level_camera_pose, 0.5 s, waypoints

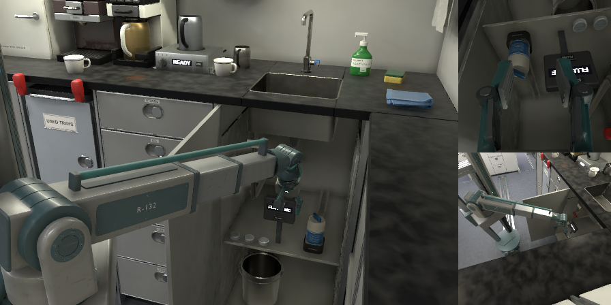R 211 740 1190, 14 94 32, -91 0 41, 45. Base. Camera 1497, 1 41 91, 100 -1 0
R553685547514594532409500541045 B500500500

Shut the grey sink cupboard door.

R535655536517594530412500548028
